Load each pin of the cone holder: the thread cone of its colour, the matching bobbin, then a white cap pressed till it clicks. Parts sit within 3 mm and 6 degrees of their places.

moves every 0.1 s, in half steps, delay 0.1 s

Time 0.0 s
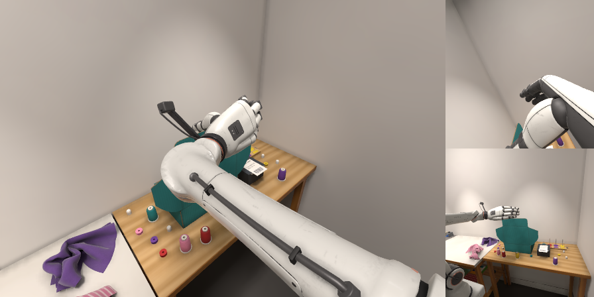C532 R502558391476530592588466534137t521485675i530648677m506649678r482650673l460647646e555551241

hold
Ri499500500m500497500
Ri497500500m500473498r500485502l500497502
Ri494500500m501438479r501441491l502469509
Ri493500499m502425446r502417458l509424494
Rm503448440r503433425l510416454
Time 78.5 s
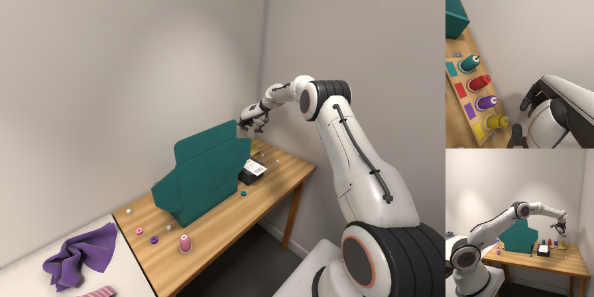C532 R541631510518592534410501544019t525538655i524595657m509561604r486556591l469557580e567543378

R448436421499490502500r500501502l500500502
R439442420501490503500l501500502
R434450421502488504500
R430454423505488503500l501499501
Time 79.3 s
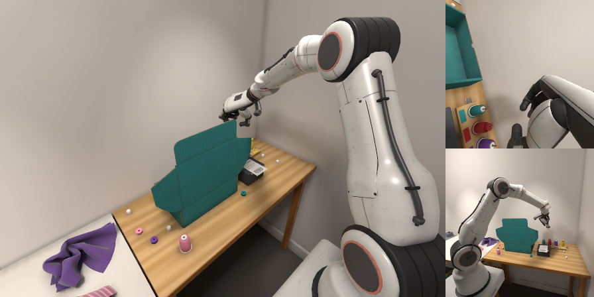C532 R515607479508590543404495529019t525538655i524595657m509561605r486557594l470556584e561512351

R421464430510488506500
R419464430510488506500
R419466430512490507500
R420466431512490507500
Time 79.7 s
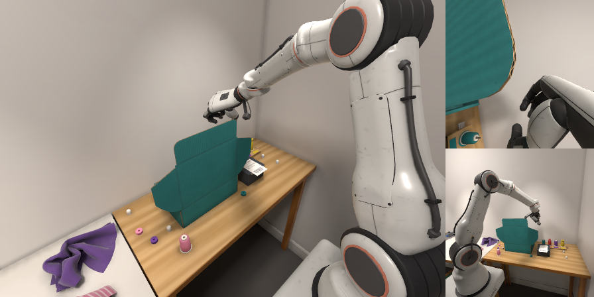C532 R497599464501586551403489520019t525538655i524595657m509561605r486557594l470555584e559505339

R419468430512490507500
R419470430512490507500
R421474430511490509500
R421476430509490508500
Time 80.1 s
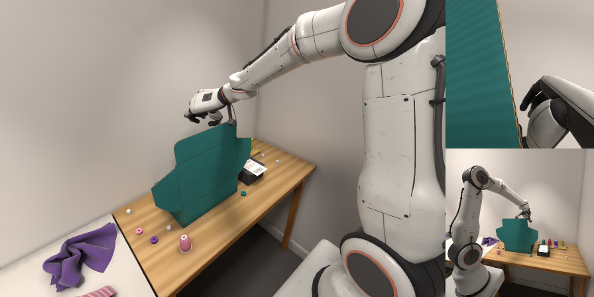C532 R477591448492580560402482511019t525538655i524595657m509561605r486557594l470555584e557500325

R422480428507490507500
R422484425507492507500
R423488424506492506500
R426492423504492505500
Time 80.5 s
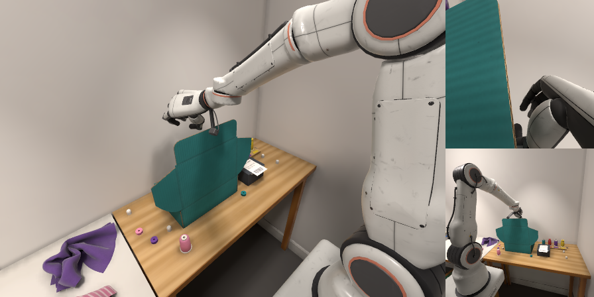C532 R459588432485576564403477504019t525538655i524595657m509561605r486557594l470555584e556498319

R426500418501492506500
R429506418500492504500
R431512417498490503500
R436518418498490503500
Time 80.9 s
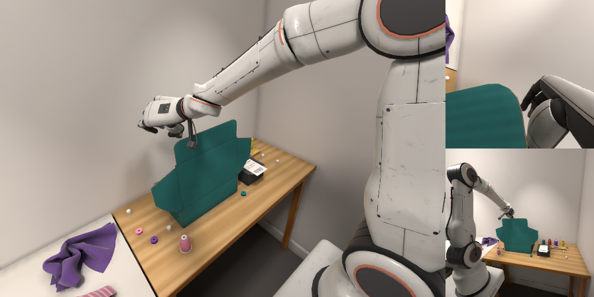C532 R442588415479575563403475498019t525538655i524595657m509561605r486557594l470555584e554498315

R439526417495492504500
R440530415493492503500
R443538417492492502500
R447544415492494502500
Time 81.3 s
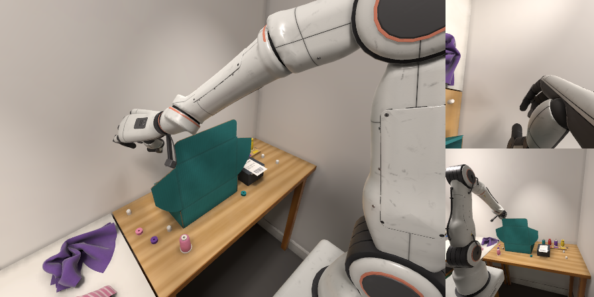C532 R428594397475576559404473494019t525538655i524595657m509561605r486557594l470555584e549499314

R455550418493496500500
R460558421491496499500
R467568425491498499500
R476574433492502497500
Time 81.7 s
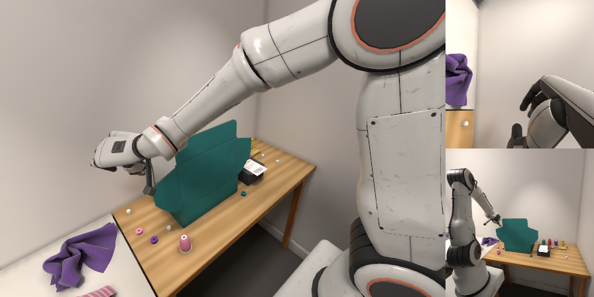C532 R419605381474580554404474493019t525538655i524595657m509561605r486557594l470555584e543501314

R490584440493506493500
R504590453495508492500
R519596465497510489500
R535598475499514487500
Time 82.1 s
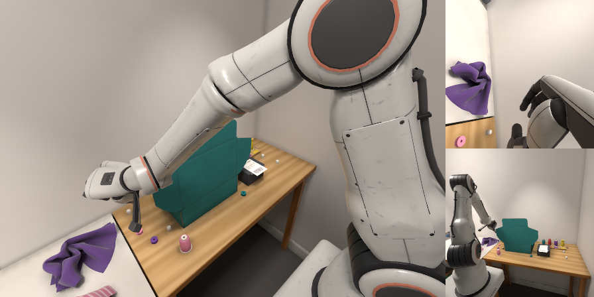C532 R416623368480583552402478498019t525538655i524595657m509561605r486557594l470555584e533505314

R546594486500516486500
R554590493502516485500
R561584500503514483500
R564576502504514482500
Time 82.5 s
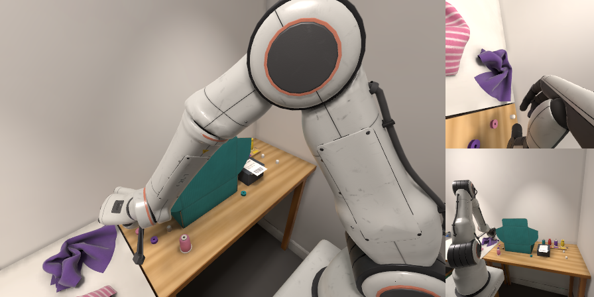C532 R426645365495585553401489509019t525538655i524595657m509561605r486557594l470555584e524510314

R560566507505512484500
R549554505505510489500
R528540504501506494500
R512526500
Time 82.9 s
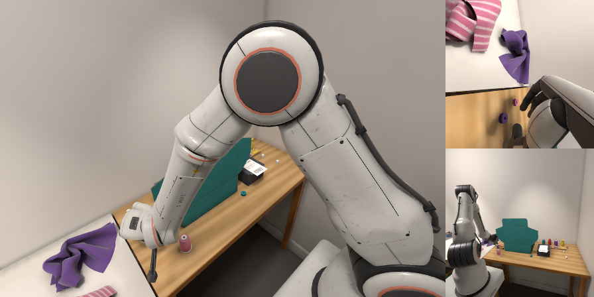C532 R439660366509583555402499518019t525538655i524595657m509561605r486557594l470555584e517515315

R504512500
hold
hold
hold
hold
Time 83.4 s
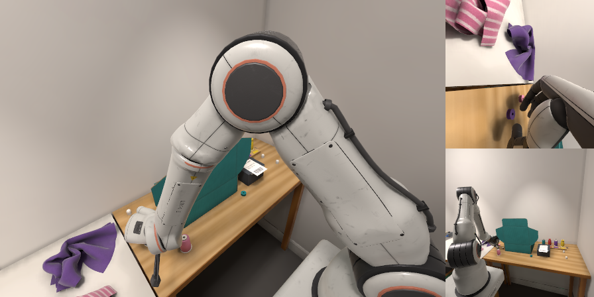C532 R440663366510583555402500518019t525538655i524595657m509561605r486557594l470555584e515517315

hold
R503498502
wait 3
R497504501
R493508500
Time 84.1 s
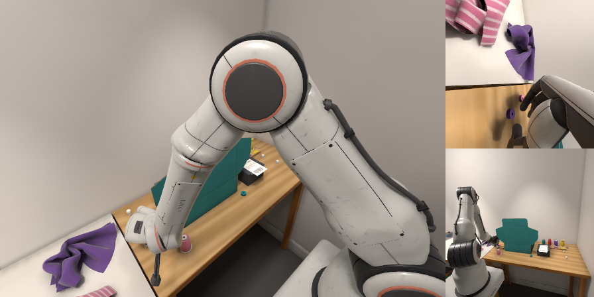C532 R440663367510583555402500518019t525538655i524595657m509561605r486557594l470555584e515517316

R493514500
R496516500
R498518499
R500518500
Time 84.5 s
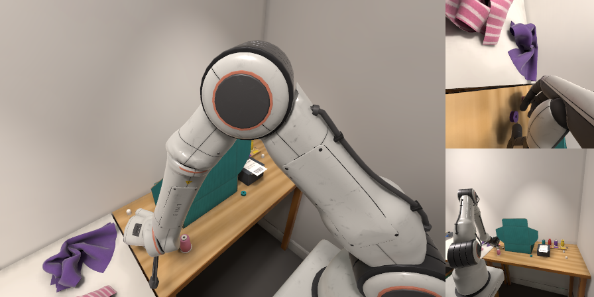C532 R438667367511583555402500518019t525538655i524595657m509561605r486557594l470555584e512520316

R500514500500500500500
R503510499
R504506498t500501500
Rt500501500
hold
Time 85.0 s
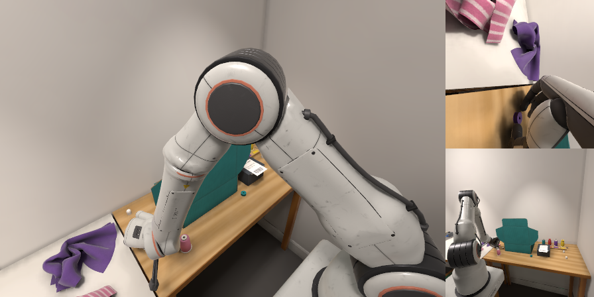C532 R438669367510583555402500518019t524538654i524594656m509561605r486557594l470555584e510522317

hold
R504502498t500505500i500496500
R504500498
Ri501495500
Rt500502500i500495500
hold
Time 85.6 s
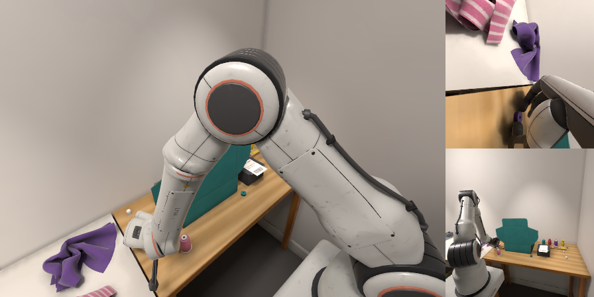C532 R437669367510583555402500518012t524543654i525591656m509561605r486557594l470555584e510522317

Rt500502500i500495500
Rt500502500
R506500499t500499500i500499500
R506490499t500500499i500499499m500501500r500500499
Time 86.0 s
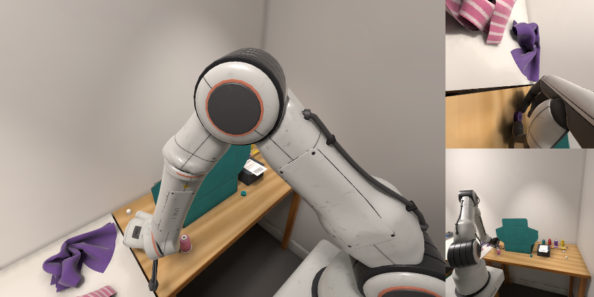C532 R437669367510583555402500518009t524545655i525588657m509561605r486557594l470555584e510522317

R504476498t501503498i501496498m500500496r500501496l501501497
R490456496498498503500i501495498m500500495r500500496l501501496
R476442492497494505500t500501500i500498500m500500495r500500496
R459426491496490510500t500502500i500498500m500500495r500500496l500501497
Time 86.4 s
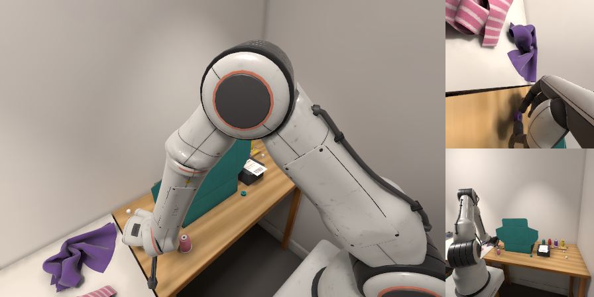C532 R436663366509583554401499517009t524544654i525586656m509561601r486557590l470556581e515517315

R448416489493488515500m500500496r500500496l500501497
R446408492492488516500t500503499m500500496r500501496l500501497
R450406497495488516500t500504499i500497499m500501496r500501496l500501497
R455402505495486516500i501496498m500501496r500501496l500501497
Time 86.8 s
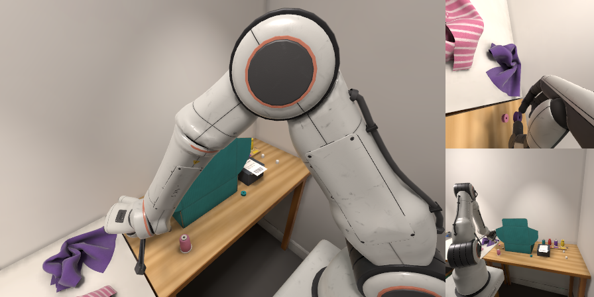C532 R426648364498586552401491510009t524544654i525587656m509562596r486557586l470557577e521512314

R462398512498486515500t501505498m500501497l500501497
R476398523499488513500i501495498m500501497r499501497l500501497
R488398535501490513500r499502498
R503404549504492509500t500506498m500501498
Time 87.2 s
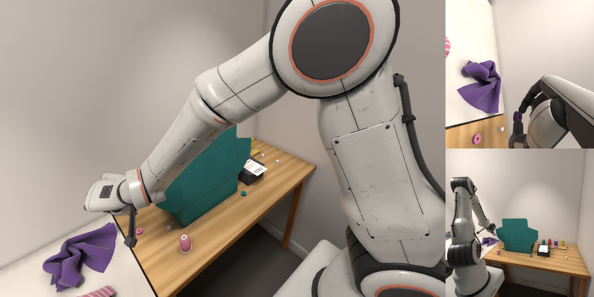C532 R416626366484585550402481500009t525545654i525586656m509563591r486558581l469559574e531505313

R512410560505494508500i501495498r500502499
R525420570506498506500
R535430576510502504500
R541440578511504502500
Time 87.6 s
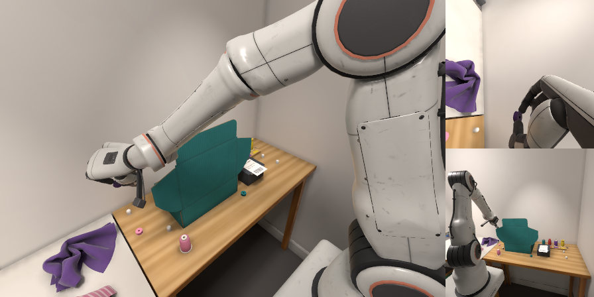C532 R418607378477582552403476495009t524545654i525586656m509564589r486560580l469559572e542501314

R547446583512504500500
R552452587510506499500t501505498
R556456587510506499500t501506498
R560464585510506499500
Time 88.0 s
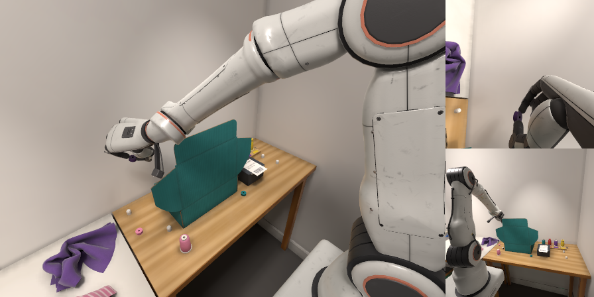C532 R429594399478577559403475497009t524545654i526586656m509564589r486561580l469559572e550499315

R563470584508508498500
R566474583508508498500t500505498
R569478586508508495500
R571484582506508494500t501506498
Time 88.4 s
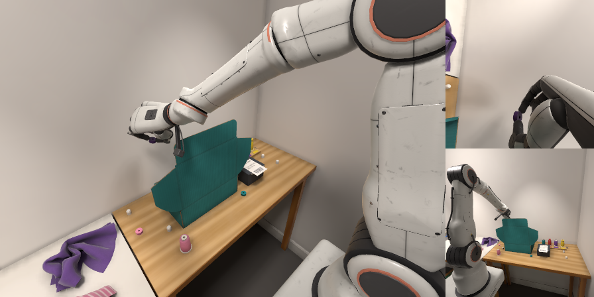C532 R442589417482574565403476500009t524545654i526586656m509564589r486561580l469559572e553498317

R572488580506508494500
R574496577503508495500
R578502575501508494500
R579506573500508493500
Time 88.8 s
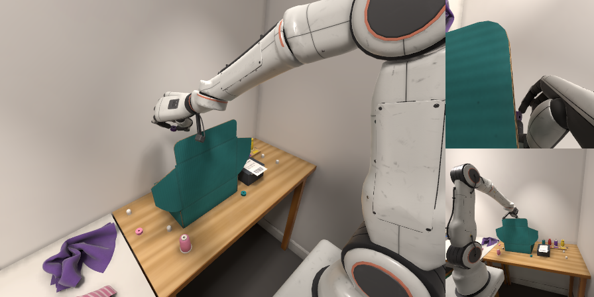C532 R456587433488573567402480504009t525546654i526586656m509564589r486561580l469559572e555499319

R581510570498508492500
R583518568497508493500
R582522565495508492500
R583528564494508491500
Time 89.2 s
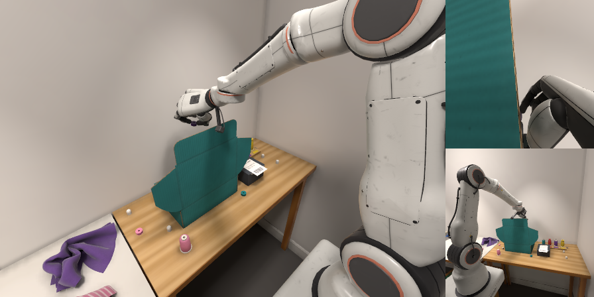C532 R476591450496575566402485510009t525546654i526586656m509564589r486561580l469559572e557501327

R584530562494508491500
R584534562494508491500
R581534560493510493500
R582536558491510492500
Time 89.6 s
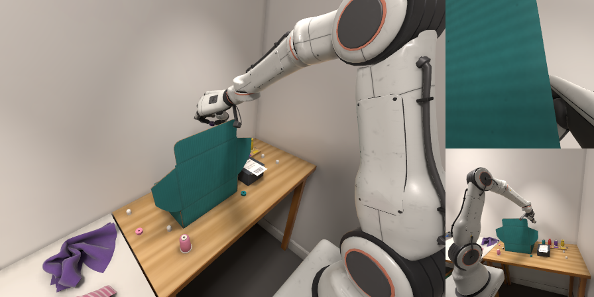C532 R492597462503578563402491515009t525546654i526586656m509564589r486561580l469559572e558503334

R580538557493510493500
R578540560493510493500
R577544562493510493500
R571546563494510494500
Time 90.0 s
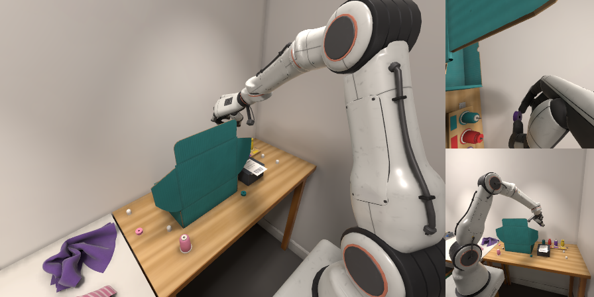C532 R510607476511582557403498522009t525546654i526586656m509564589r486561580l469559572e559509345

R566548565497510498500
R558552569498510499500
R552558572499508497500
R538566568503506499500
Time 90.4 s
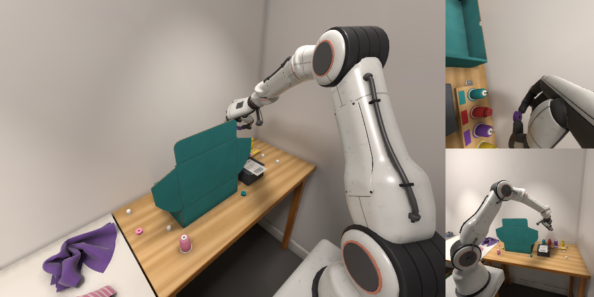C532 R526619492518584551405502530009t525546654i526586656m509564589r486561580l469559572e562522362

R526570564504506500500
R512568545506504501500
R502560527
R497544512
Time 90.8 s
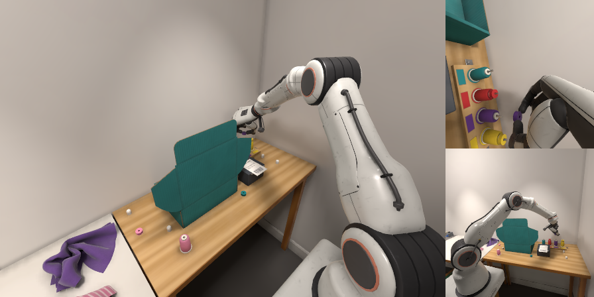C532 R531633504519584551406501533009t525546654i526586656m509564589r486561580l469559572e563532371

R496526502
R497512498
Rt500504498i500497499
R499496497502500501500t500502499i500498500m500499501r500500501l501500501
